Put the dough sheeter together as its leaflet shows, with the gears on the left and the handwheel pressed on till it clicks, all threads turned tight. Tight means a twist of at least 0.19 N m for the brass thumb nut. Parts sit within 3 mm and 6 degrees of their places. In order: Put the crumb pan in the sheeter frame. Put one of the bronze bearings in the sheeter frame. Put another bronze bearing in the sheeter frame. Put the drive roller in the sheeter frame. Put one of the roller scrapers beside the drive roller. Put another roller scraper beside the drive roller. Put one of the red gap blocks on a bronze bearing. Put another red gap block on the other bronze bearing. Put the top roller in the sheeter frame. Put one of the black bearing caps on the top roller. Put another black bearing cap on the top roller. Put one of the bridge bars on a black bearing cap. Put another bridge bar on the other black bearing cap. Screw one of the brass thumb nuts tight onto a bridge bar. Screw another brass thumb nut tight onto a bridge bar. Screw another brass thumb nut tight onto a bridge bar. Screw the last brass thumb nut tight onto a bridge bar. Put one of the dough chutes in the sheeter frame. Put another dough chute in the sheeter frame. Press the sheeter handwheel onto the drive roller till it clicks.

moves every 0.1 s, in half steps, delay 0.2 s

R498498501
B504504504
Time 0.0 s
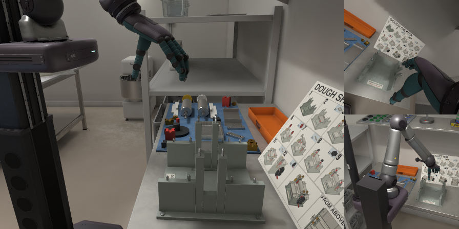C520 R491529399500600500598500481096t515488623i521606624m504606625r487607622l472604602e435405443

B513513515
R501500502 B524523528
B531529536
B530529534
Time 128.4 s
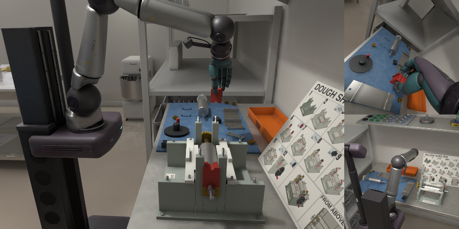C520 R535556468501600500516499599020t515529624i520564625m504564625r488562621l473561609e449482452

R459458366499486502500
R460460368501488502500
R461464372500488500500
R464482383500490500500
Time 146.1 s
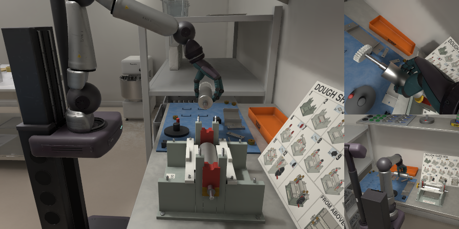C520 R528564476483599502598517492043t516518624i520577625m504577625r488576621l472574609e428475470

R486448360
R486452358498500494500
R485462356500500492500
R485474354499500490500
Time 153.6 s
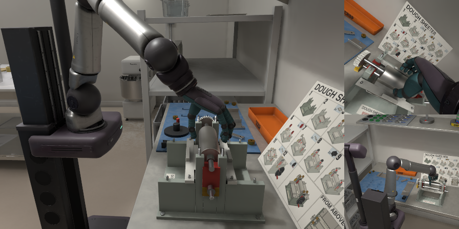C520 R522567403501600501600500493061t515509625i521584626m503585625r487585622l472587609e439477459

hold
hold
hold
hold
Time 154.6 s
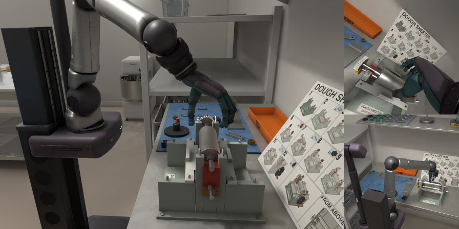C520 R521560403500600501600500493083t515497625i522597627m505594626r488558609l475566608e437477460

Ri501505499r501496480
Rl500502487
Rr500500495l501500495
Rl501500496
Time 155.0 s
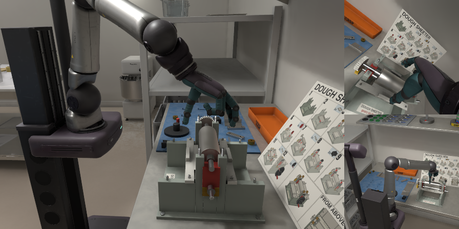C520 R521560403500600501600500493096t515488623i524606624m506606625r490539570l478539564e437477460

R496496507500508506500t500518502i500485501m500488500
R490492522500520515500
R484486536501530523500t500515501i500488500m500488500
R480484544500538527500t500511500i500489500m500488500
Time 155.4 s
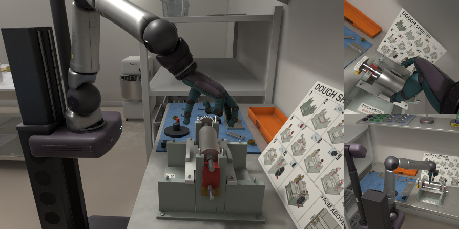C520 R521560403499600501600501491086t515497624i524596626m506599625r490540566l479539560e437477461

R478482544500542527500t500513500i500488500m500488500
R478484544501544525500t500513500i500488500m500488500
R477482547503544522500t500510500i500489500m500488500
R475482547505546522500t500502500i500495500m500490500
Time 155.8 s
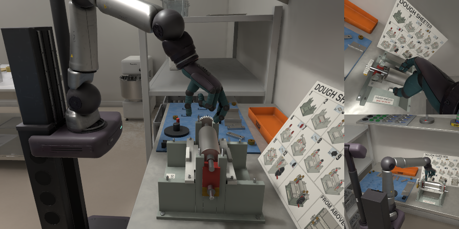C520 R517557412483598504593518468050t515516625i524579625m506582625r490540566l479539560e432476466

R473482550504546520500t500502500i500496500m500495500
R473482550505548517500t500502500m500499500
R472482551505548515500t500513497i499492498m500495498r500501498l500500498
R470482551504550511500t500505499i500497500m500497500r500500499l500500499
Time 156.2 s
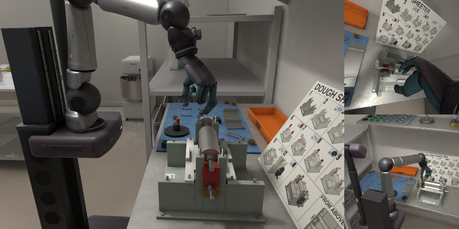C520 R513554420474596512579528445037t515520625i524573625m506573625r490540566l479539560e427475468

R470486553501550510500t500498500i500501500m500500501l500500501
R469492556500550506500r500500501l500500501
R469502556497550505500m500501500
R468514554495550504500
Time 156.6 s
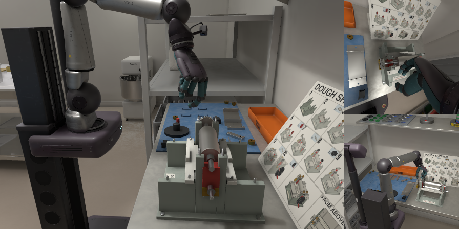C520 R509552428473594520561533428031t515524624i524570625m506571625r490540565l479539559e424475468

R469536556493550504500
R469560556490548503500
R468582558488548502500
R468594558484546501500
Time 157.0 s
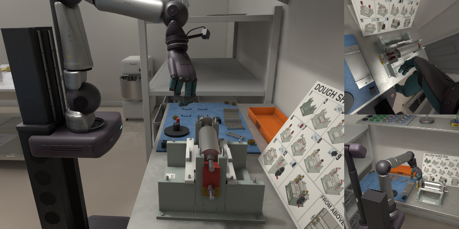C520 R503557439478594525534531411035t515522624i524571625m506572625r490540566l479539560e419475468

R469598557481546500500
R469598556477546501500
R471596555476544503500
R470594553474542504500
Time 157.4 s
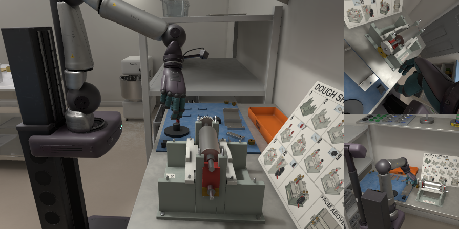C520 R498573449484597520509521403035t515522624i524571625m506572625r490540566l479539560e423475469

R473586548475538506500
R477576542476532505500
R483562532480526504500
R488548522487518504500
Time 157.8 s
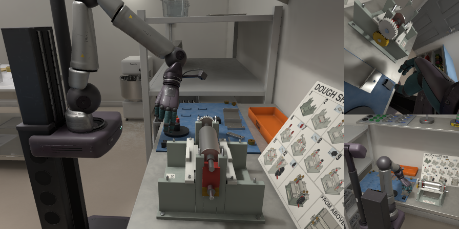C520 R494588457484598509486507401035t515522624i524571625m506572625r490540566l479539560e437477474

R491534513492510502500
hold
R497508503500502500500
hold
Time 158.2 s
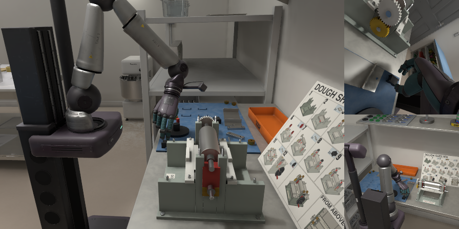C520 R493595460483599504479500402035t515522624i524571625m506572625r490540566l479539560e444479477

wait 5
R499500496
hold
hold
hold
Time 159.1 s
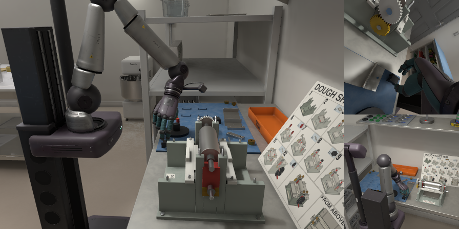C520 R493595460483598504478500402035t515522624i524571625m506572625r490540566l479539560e445479478

R498510499
R498520499498498501500
R498530499
R500534500
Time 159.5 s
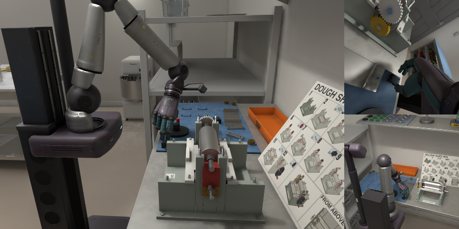C520 R493597460483598504478500402035t515522624i524571625m506572625r490540566l479539560e446480478

R499530498
R499524498
R498514499
hold
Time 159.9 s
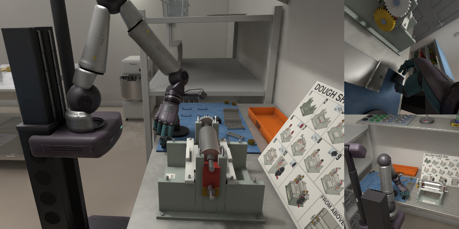C520 R493602460483598503479499402035t515522624i524571625m506572625r490540566l479539560e451481480

hold
hold
Rt500506500i500495500m500494500
Rt500511500i500489500m500489500
Rt500503500i500497500m500498500
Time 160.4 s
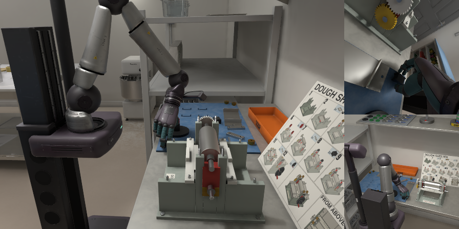C520 R493603460483598503479499402032t515523624i524570625m506570625r490540566l479539560e451482480

Rt500505499i500499500m500499499r500500499l500500499
Rt501510497i499498499m500497498r500500497l500500497
Rt501513496i499494498m500494497l501500497
Rm500494498r500500497
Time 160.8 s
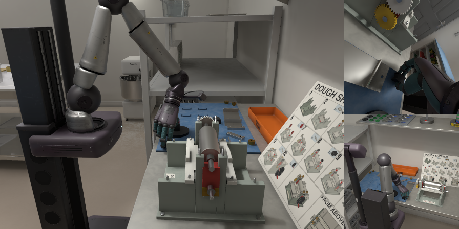C520 R493603460483598503479499402022t515529624i524566625m506566625r490540565l478539558e451482480

Ri499493498m500493498r500500497l501501498
R499494496l501501498
R500482494t500511497m500494498r500500497l500500498
R502468487l500500498
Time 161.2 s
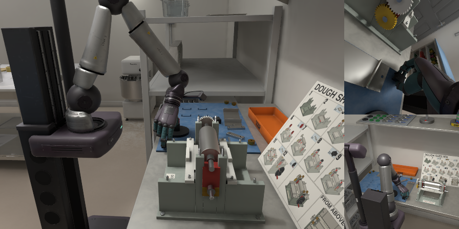C520 R493603460483598503479499402021t516530623i523565625m506565625r490540561l479540555e451482480

R508452470r500501497l500500498
R514436450502498499500
R520422429t501512497i500495499r500501498l500501498
R524410413500496500500
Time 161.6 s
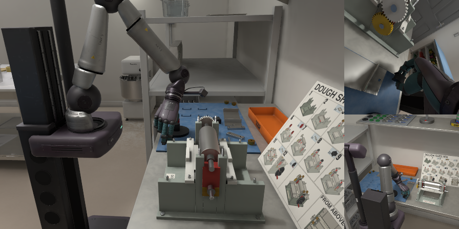C520 R494596456483598503479499402021t515530624i523565625m507565625r490541558l479540553e446480477

R526406402500496500500
R531406396500494500500r499501499l500501499
R533412389
R534420385500494500500
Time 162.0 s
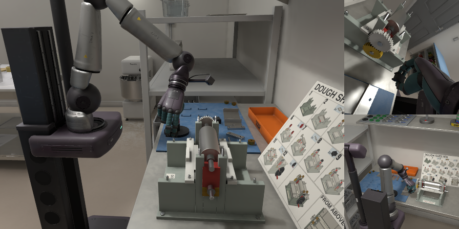C520 R499581441483598504481500402021t515530624i524565625m507565625r490541557l478541551e439477473

R537430380r500502499
R535436376498494499500
R537440374498494499500
R539440373498494499500
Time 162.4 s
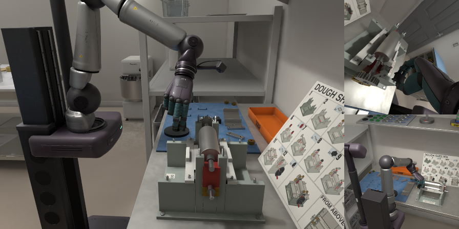C520 R505569421482598503484501401021t515530624i524565625m507565625r490543556l478542551e440477470

R539442373499494498500
R539442373499494498500
R535444376499494498500
R535450381500494500500
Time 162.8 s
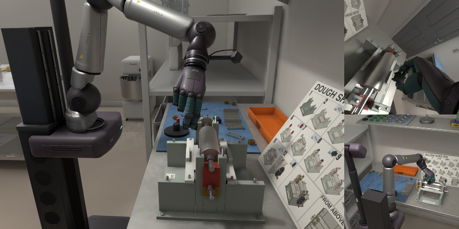C520 R511560403483598503487500401021t515530624i524565625m507565625r490543556l478542551e445479468

R532474392
R527502404499496498500
R520528427498496499500
R514542450
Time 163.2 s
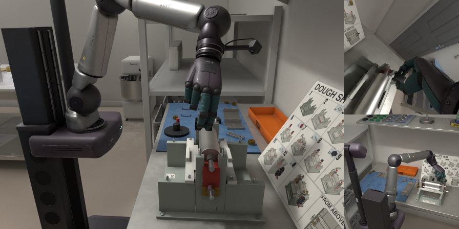C520 R517554382482598503490501400021t515530624i524565625m507565625r490543556l478542551e457483460

R506544473
R502536487
R499522496
R499512498
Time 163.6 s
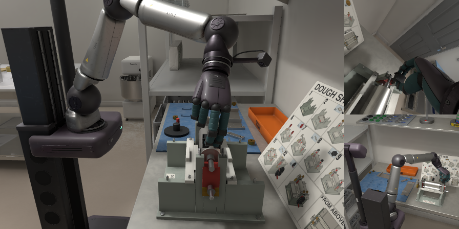C520 R519560375482598502492500400021t515530624i524565625m507565625r490543556l478542551e461486457

hold
hold
hold
hold
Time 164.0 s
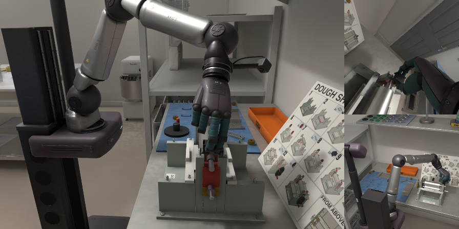C520 R520562374483598501492500400021t515530624i524565625m507565625r490543556l478542551e462487456

hold
hold
R497498503
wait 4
R498502501
R499506502499498498500t502511497i499494498m499494498
R499510504
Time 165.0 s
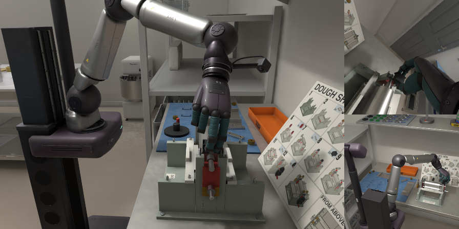C520 R519562375483598501492500400021t515530624i524565625m507565625r490543556l478542551e462487457

R499510504497498497500
R499512502498498499500
R498512501
R500510500
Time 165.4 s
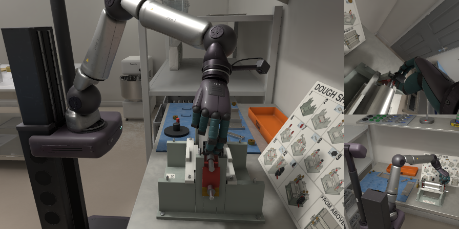C520 R520564375484599500493499400020t516530624i524565625m506565625r490543556l478542551e462486457

R498510501
R498510501
R498510501
hold
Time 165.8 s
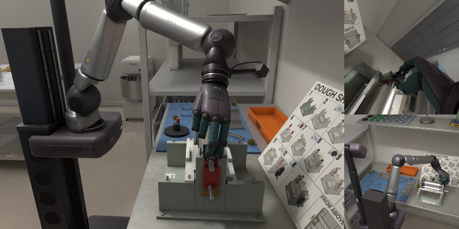C520 R520566375484599500493499400020t516530624i524565625m506565625r490543556l478542551e462487457

hold
hold
R498504501496500499500
R499508502494500500500
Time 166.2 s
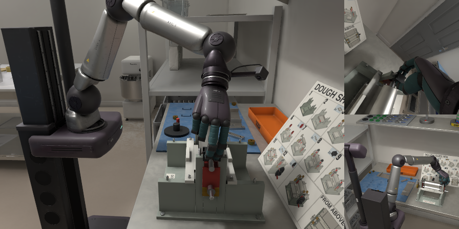C520 R520567375484599500493499400020t516530624i524565625m506565625r490543556l478542551e463487457

R499510502494500500500
R499508502494500500500
R498506501
hold
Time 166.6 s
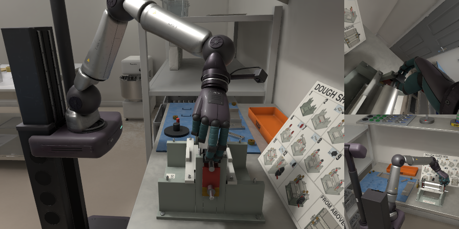C520 R520568375484599497493496400020t516530624i524565625m506565625r490543556l478542551e463487458

R498500501500500500500
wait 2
Rt500509498i500496499m500496499
R498496501t500503500i500499500m500499500
Rt500499500i500501500m500501500
R498494501t500498500i500502500m500502500
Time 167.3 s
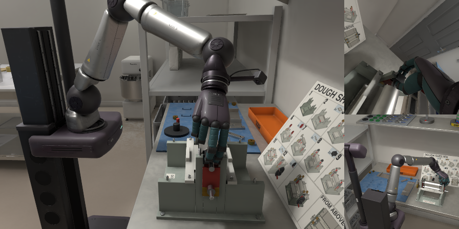C520 R520569375483599496493495400021t515529624i524566625m506566625r490543556l478542551e463487459

R498490501
R498488499
R498488499t500499500m500501500
R498492499t500498500r500499502l500499501
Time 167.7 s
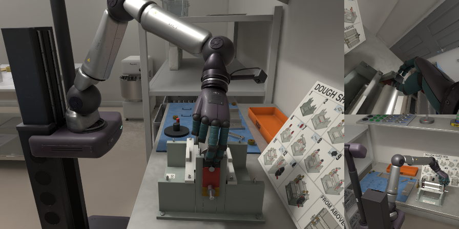C520 R520568375483599496493495400025t515527624i524568625m506567625r490543556l478542551e463487459

Ri500501500m500501500r500498506l501498505
Rt500498500m500501500r500498504l500498504
R498498501r500498506l501499506
Rr500499505
